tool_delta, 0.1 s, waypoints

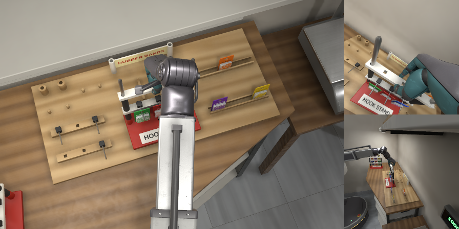R -44 1082 511, -8 99 -15, -32 12 94, 3, tips 15 31 122, 15 65 123, 7 33 70, -8 28 65, -17 31 56. Camera 1324, 1 93 37, 100 -1 0

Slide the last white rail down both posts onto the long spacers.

R500501500500500500503t500498500i500502500m500500500r500500499l500500501
